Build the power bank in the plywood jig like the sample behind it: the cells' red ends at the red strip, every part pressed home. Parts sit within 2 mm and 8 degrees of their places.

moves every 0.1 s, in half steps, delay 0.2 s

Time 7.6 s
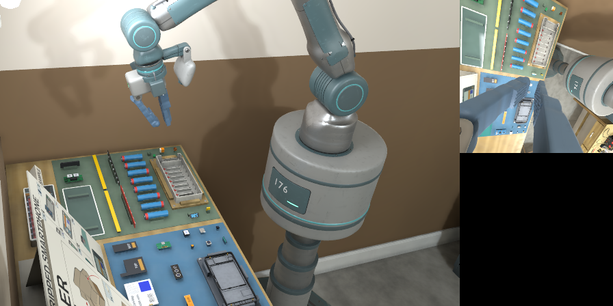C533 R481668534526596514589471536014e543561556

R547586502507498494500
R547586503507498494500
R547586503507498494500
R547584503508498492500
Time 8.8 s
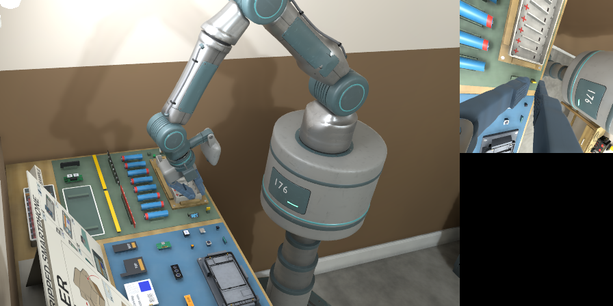C533 R507719535537588529582454534014e526580540

R502498501
hold
hold
hold
hold
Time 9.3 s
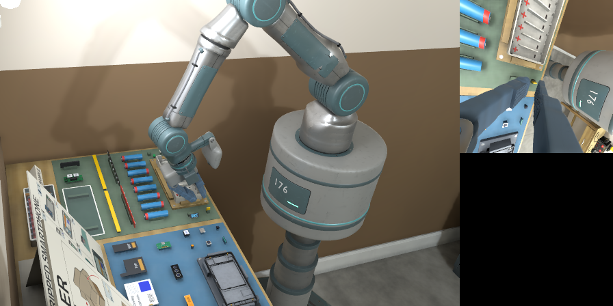C533 R508721535537588529582454534014e525581539

R517514511
R532532520
R537538525
R532536520
R521532512
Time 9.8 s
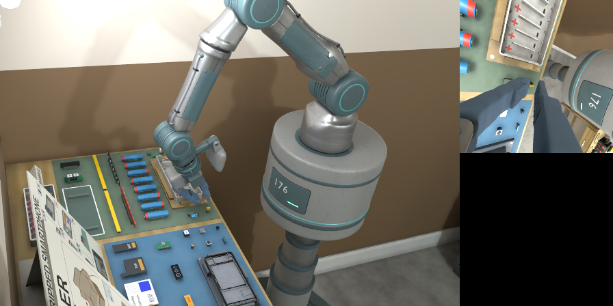C533 R512726538538588529582454534014e524582539

R509528504
R502520501
R502512501
R500504500
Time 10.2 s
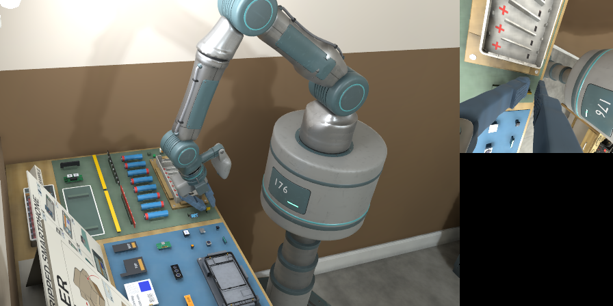C533 R515733540538588529582454534014e521587538

hold
R501498498
R501498498500500500496
hold
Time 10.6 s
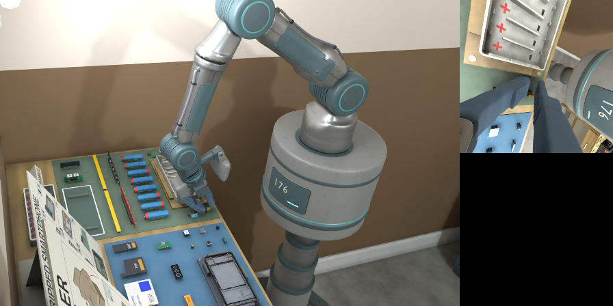C533 R515734540537588529582454534014e520588538

hold
R504498502499500502497
hold
hold
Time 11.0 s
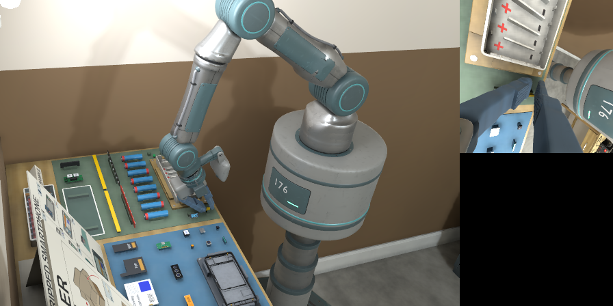C533 R515734540538588529582454534010e520588537

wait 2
R503494499
R503490499
R502478501
R502466501
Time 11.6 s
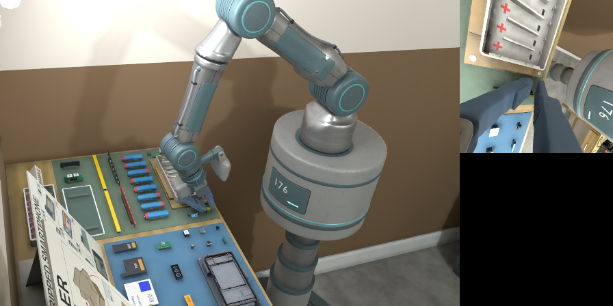C533 R515734540537588529582454534009e521588538

R502460501
R499462502501498498500
R476474504501490498500
R449486508500478500500
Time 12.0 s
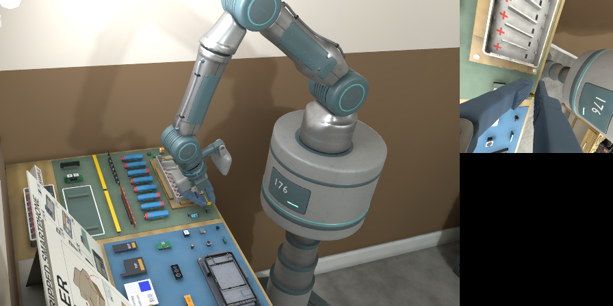C533 R515727540537588529582455535009e525582540

R423492514500466500500
R405492516502460501500
R397492516502456501500
R397492517502454501500
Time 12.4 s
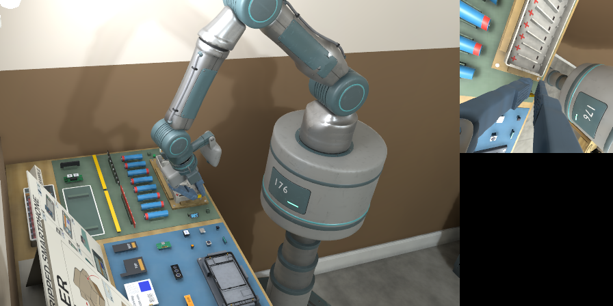C533 R504724542533588534576454547009e523583540

R396492517501454501500
R394492516500456503500
R395494516500456503500
R395496517501454502500
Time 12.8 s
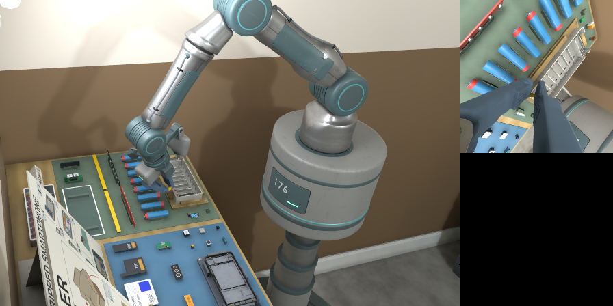C533 R482723545520588543556454568009e518588541

R395498514501454502500
R395498513499454503500
R395500513499454503500
R394500514500454502500
